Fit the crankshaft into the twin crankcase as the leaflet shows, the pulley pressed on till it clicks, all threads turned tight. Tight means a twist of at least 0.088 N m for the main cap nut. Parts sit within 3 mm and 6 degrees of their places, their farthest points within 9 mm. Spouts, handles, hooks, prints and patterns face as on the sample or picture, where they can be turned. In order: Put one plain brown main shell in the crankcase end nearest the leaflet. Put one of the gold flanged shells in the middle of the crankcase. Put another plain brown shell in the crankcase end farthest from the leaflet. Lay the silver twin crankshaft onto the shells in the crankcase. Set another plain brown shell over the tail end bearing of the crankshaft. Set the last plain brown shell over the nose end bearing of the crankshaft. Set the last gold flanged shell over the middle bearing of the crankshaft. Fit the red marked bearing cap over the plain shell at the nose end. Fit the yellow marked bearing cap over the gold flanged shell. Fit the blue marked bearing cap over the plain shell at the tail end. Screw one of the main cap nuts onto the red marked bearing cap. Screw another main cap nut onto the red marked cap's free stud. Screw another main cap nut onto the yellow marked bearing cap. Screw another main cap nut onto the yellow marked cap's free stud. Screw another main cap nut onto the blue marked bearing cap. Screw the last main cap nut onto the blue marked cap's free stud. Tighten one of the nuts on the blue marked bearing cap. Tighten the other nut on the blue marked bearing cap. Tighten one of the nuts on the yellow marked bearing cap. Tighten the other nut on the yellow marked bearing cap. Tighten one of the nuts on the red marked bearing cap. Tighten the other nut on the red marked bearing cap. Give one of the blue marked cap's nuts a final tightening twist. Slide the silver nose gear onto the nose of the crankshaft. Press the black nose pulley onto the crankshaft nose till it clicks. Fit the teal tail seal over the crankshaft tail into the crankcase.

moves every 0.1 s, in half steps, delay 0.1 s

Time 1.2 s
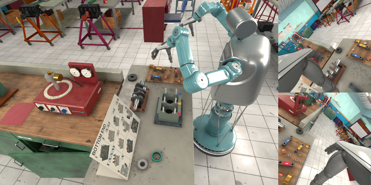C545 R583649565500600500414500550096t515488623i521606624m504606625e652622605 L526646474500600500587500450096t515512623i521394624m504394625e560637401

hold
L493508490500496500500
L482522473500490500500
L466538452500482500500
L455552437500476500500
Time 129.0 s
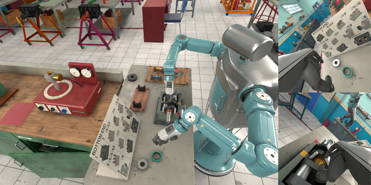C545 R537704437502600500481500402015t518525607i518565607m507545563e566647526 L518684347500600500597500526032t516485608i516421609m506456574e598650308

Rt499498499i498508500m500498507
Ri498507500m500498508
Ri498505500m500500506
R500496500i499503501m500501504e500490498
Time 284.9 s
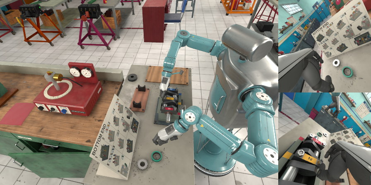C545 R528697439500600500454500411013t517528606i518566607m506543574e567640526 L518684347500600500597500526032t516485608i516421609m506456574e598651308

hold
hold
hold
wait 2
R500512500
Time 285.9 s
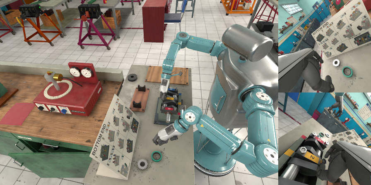C545 R527701439500600500457500410013t517528606i518566607m506543574e567643526 L518684347500600500597500526032t516485608i516421609m506456574e598651308

hold
R500502500i500495500
Rt500497500i501495500
R500500500500508500500t500497500i501495500e502488500
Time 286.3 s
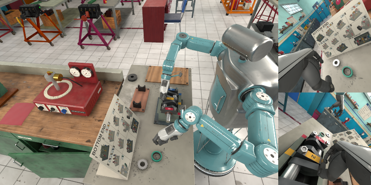C545 R528702439500600500457500410007t517531606i518562608m506543574e566644526 L518684347500600500597500526032t516485608i516421609m506456574e598651308

R500500500500520500500t500501499i500498499e504478500
R500500502500534500500t501507498i501495497m500500498
R500500502500550500500t501511496i501492495m500500497
R500500502500566500500t501510496i502490494m500500497
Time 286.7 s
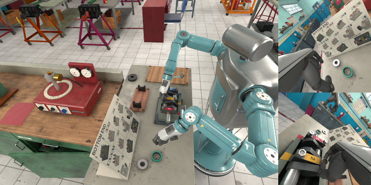C545 R527702439500600500441500419006t517531606i518560608m506543573e567640525 L518684347500600500597500526032t516485608i516421609m506456574e598650308

R500500502500576500500t501511496i502488494m500500497
R500500502500582500500m500500497
R500500502500582500500m500500497e488484451
R500500502498572500500m500500497
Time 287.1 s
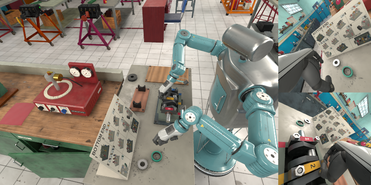C545 R528702439500600500408500462005t515532607i518561609m507544569e566636520 L518684347500600500597500526032t516485608i516421609m506456574e598651308

R500502504500558500500
R500502504500540500500t505511494m500500497
R500502504500524500500
R500502504500514500500
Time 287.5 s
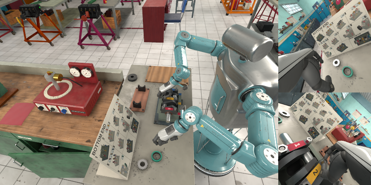C545 R528702439499600500400499497006t513532607i518561609m507544566e564634511 L518684347500600500597500526032t516485608i516421609m506456574e598651308

Rt507511494m500501498
R500502504500504498500
hold
hold
Rt503506497i501493497
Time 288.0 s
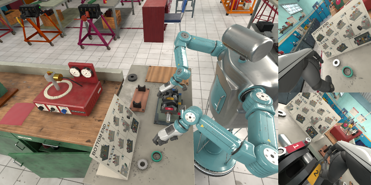C545 R528702439499600499400499501007t514531607i518561609m507545563e564634509 L518684347500600500597500526032t516485608i516421609m506456574e598651308

Rt499500500i500499500
Rt499499500i500501500
Rt499498500i500502500
Rt500497500i500503500
Rt499497500i499503500
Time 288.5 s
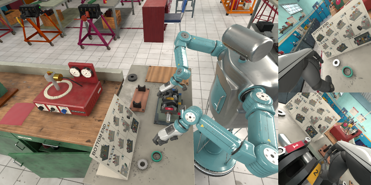C545 R528702439499600500400499502008t513530607i518562609m507545563e564634509 L518684347500600500597500526032t516485608i516421609m506456574e598651308

R500500500t500497500i499504500m500500501
Rt502499499i500503499m500499505
Rt503500499m500500506
Rt503501500i500500499m500500506
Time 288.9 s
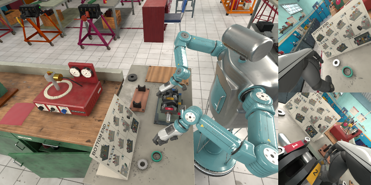C545 R528702439500600499400500502014t513527607i517566609m507544565e564634510 L518684347500600500597500526032t516485608i516421609m506456574e598651308

R502490500t502501500m500500506
R502472500500496500500t502501500e508478499
R508462497500486500500m500500503
R520462495500472500500
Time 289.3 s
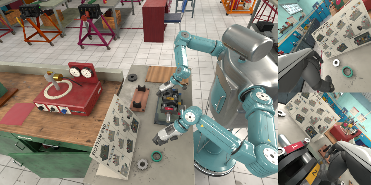C545 R528700439500600499400500501013t516528607i517567608m507544572e564632510 L518684347500600500597500526032t516485608i516421609m506456574e598651308

R532472494500454500500m500500501
R539484491502440500500
R545498489502430498500
R547510489500426498500e511512547
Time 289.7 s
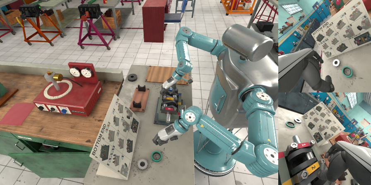C545 R534694438499600500405499470012t517528607i517567608m507544574e567630517 L518684347500600500597500526032t516485608i516421609m506456574e598651308

R543514491498432500500
R537514491500444500500
R528512494500458498500
R518510495500472498500
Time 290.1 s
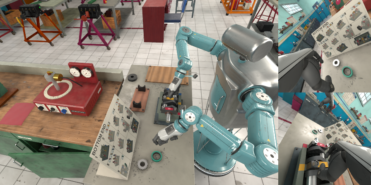C545 R543696436499600500430500428012t517528607i517567608m507544574e569633525 L518684347500600500597500526032t516485608i516421609m506456574e598651308

R508506497500484500500
R504502500
hold
hold
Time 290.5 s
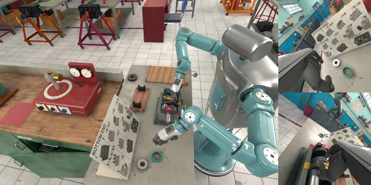C545 R546697435500600500441500419012t517528607i517567608m507544574e569634526 L518684347500600500597500526032t516485608i516421609m506456574e598651308

hold
hold
R500510500500498500500
R500520500500494500500
R500522500
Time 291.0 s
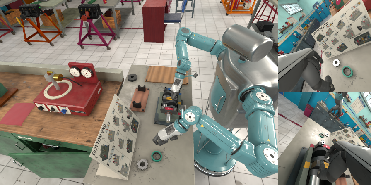C545 R546698435500600500441500419012t517528607i517567608m507544574e569635526 L518684347500600500597500526032t516485608i516421609m506456574e598651308

R500520500t500502500i500497500
R500512500t500504500i501494500
R500506500t500504500
R500502500t500503500i501494500
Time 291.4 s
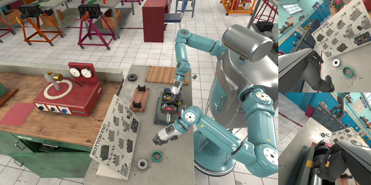C545 R546702435500600500443500418008t517530607i518563608m507544574e568638526 L518684347500600500597500526032t516485608i516421609m506456574e598651308

Rt500498500i501494500
R500500500500508500500t500499499i500498499
R500500500500520498500t501504497i501495496m500500498
R502502502500536498500t501510495i501492494m500500497e497490484
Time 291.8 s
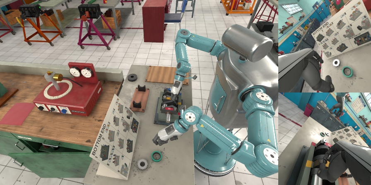C545 R546702435500600500440500420007t517530606i518560609m507544574e568638526 L518684347500600500597500526032t516485608i516421609m506456574e598651308

R502500502500550500500t501511495i502490494m500500497
R502500500500566502500t501511496i502488494m500500497
R500500500500576500500m500500497
R500500502500582500500m500500497e483492433
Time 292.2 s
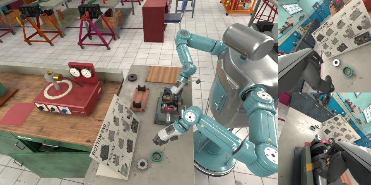C545 R546702435500600500413500450005t516532606i518560608m507544570e566636521 L518684347500600500597500526032t516485608i516421609m506456574e598650308

R500500502500582500500m500500497
R500500502502572500500
R500502504502558500500t506511494m500500497
R500502502500540500500e497494462
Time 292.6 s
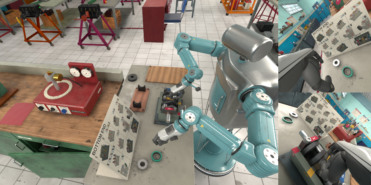C545 R546702435500600500400500502006t514532607i518561609m507544567e563636507 L518684347500600500597500526032t516485608i516421609m506456574e598651308

R500502498500524500500m500500497
R500502496500512500500
hold
Rt505511494m500501499
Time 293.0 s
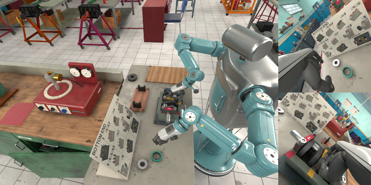C545 R546702436500600500402500519005t515532607i518560608m507544564e563635502 L518684347500600500597500526032t516485608i516421609m506456574e598651308

R500500494500500500500
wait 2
Rt503506497i501494497
Rt500499500i500499500
Ri500501500
Rt500498500i500502500
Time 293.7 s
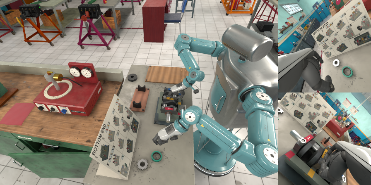C545 R546702436500600500402500519006t514531607i518561609m507545563e563635502 L518684347500600500597500526032t516485608i516421609m506456574e598651308

R500502496t501497500i500502499
Rt501497501i500503500
Rt500495501i499504500
Rt500498500m500500501
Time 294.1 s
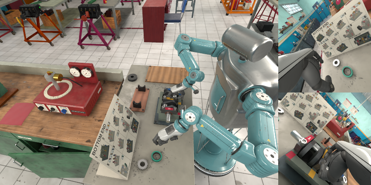C545 R546702435500600499402500519011t514528607i518563608m507545563e563635501 L518684347500600500597500526032t516485608i516421609m506456574e598651308

Rt502500499m500499505
Ri500500499m500500506
R500490500i500500499m500500506
R500474498500498500500m500500506
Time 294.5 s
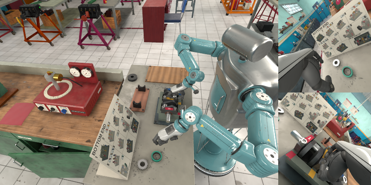C545 R546702435500600500402500519013t516527607i517566608m507544568e563635501 L518684347500600500597500526032t516485608i516421609m506456574e598651308

R498466494500488500500t501501500m500499505
R497472486500472500500
R494480478500456500500
R494486472500444500500
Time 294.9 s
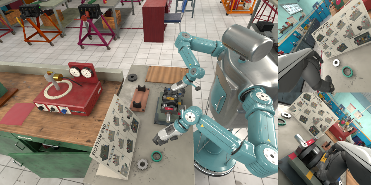C545 R546696433500600500400500505012t517528607i517566608m507543573e563632503 L518684347500600500597500526032t516485608i516421609m506456574e598651308

R492492467500430500500m500500501
R491496459500418500500e502510530
R491498455500410500500
R491500453500408500500
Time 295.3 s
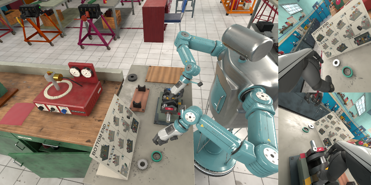C545 R544694426500600501412500453012t517528607i517566608m507543574e564634509 L518684347500600500597500526032t516485608i516421609m506456574e598651308

R489504457498412498500
R489506461498420498500
R492508467498432500500
R494508472498446502500
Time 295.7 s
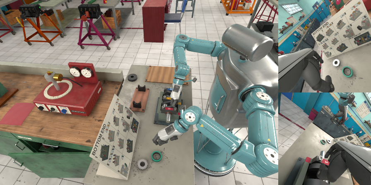C545 R542695417501600500455501410012t517528607i517566608m507543574e563640511 L518684347500600500597500526032t516485608i516421609m506456574e598650308

R497510480500460500500
R497510486500472500500
R499508492500484500500
hold
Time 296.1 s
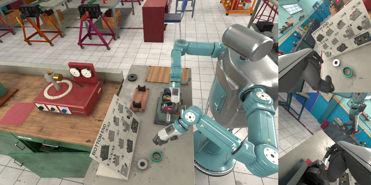C545 R541697413501600500481500402012t517528607i517566608m507543574e561647507 L518684347500600500597500526032t516485608i516421609m506456574e598650308

hold
hold
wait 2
R498510500500496502500
R498520500500494502500
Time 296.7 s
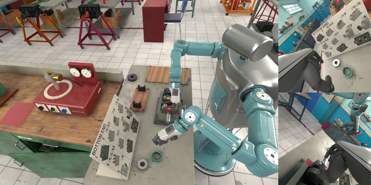C545 R541698413500600500482500402012t517528607i517566608m507543574e561647506 L518684347500600500597500526032t516485608i516421609m506456574e598650308

R500524500
R500520500t500502500i500497500e500502502
R500512500t501505500i501495500
hold
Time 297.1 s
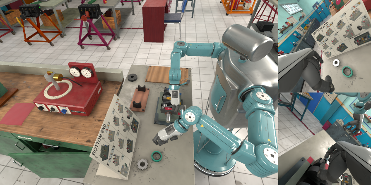C545 R541702413500600500484500401011t517529607i517565608m507543574e561649506 L518684347500600500597500526032t516485608i516421609m506456574e598651308

Ri500495500
Rt500497499i500495500
R502500500500508500500t500497499i500499500
R500502500500520500500t500502498i501497498m500500499
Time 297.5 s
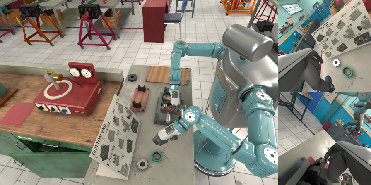C545 R541702413500600500484500401007t518530607i518560608m507543574e561649506 L518684347500600500597500526032t516485608i516421609m506456574e598651308

R500500502500536500500t501508497i502493496m500500497
R500500502500550500500t501511495i502490494
R500500502500564500500t501509496m500500497
R502500502500576500500t501511496i501488494m500500497
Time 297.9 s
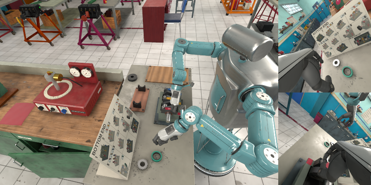C545 R541702413500600500456500410005t517532606i519560608m507543572e561645506 L518684347500600500597500526032t516485608i516421609m506456574e598651308

R500500502498582500500i502488494m500500497
R498500502498582500500m500500497
R498500502500572500500t504510495m500500497e501488452
R498502502500560500500
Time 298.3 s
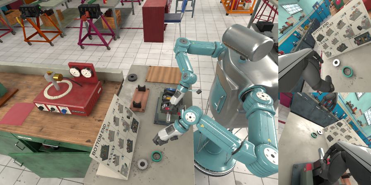C545 R541702413500600500415500448005t514532607i519561609m507543568e561641500 L518684347500600500597500526032t516485608i516421609m506456574e598651308

R498502502500542500500t507511494m500500497
R500502498500524500500
R500502496500512498500
Rm500501498
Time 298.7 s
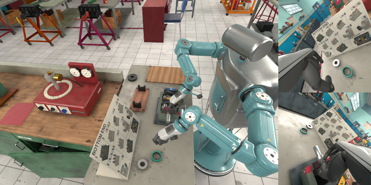C545 R541702414499600500404499472005t515532607i519560608m507544565e561640493 L518684347500600500597500526032t516485608i516421609m506456574e598651308

hold
R502502494500500500500
hold
hold
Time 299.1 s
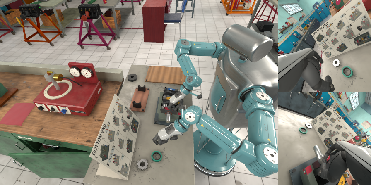C545 R541702414499600500403499474006t515532607i519560608m507545563e562640493 L518684347500600500597500526032t516485608i516421609m506456574e598651308

Rt504509496i501491495
Rt501503499i500497499
Rt500499500i500501500
Rt500498500
Rt500497500i500502500
Rt501497500i500503500
Rt501496500i500504500
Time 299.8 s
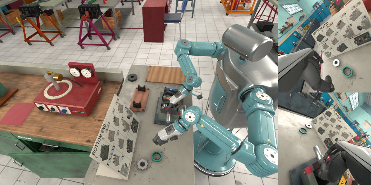C545 R541702413499600500403499474009t514529607i519562609m507545563e561640492 L518684347500600500597500526032t516485608i516421609m506456574e598651308

Rt501496500
R500500500t501499500i500503500m500500502
Rt501501500i499501500m500499506
R500496500t502502499i499501499m500498507
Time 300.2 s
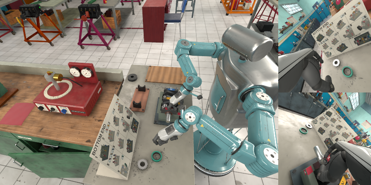C545 R541702413499600500404499474015t515526607i519566609m507544564e561640492 L518684347500600500597500526032t516485608i516421609m506456574e598651308

R500482500500498500500i499500499m500499507
R496466500500494500500m499500505e505476508
R486462503500480500500
R474464506500464498500m500501502
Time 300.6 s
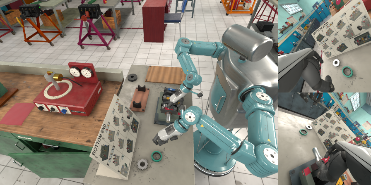C545 R540698413499600500405499470012t517527606i518566608m506543572e562637493 L518684347500600500597500526032t516485608i516421609m506456574e598651308

R463478509500448498500
R455492509500436500500m500500501
R451504510500430500500
R450512508500430500500
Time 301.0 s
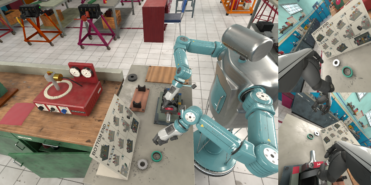C545 R532694415500600500424500435013t517527606i518566608m506544574e562639502 L518684347500600500597500526032t516485608i516421609m506456574e598651308

R456516507500440500500
R466514506500450502500
R478512506500464502500
R486508503500478500500e500510496
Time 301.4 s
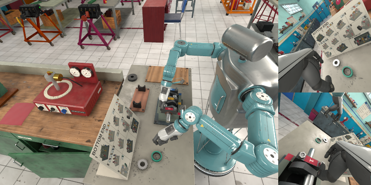C545 R524697416500600500456500410013t517527606i518566608m506543574e561647505 L518684347500600500597500526032t516485608i516421609m506456574e598651308

R494504500500490500500e500502496
R498500500
hold
hold
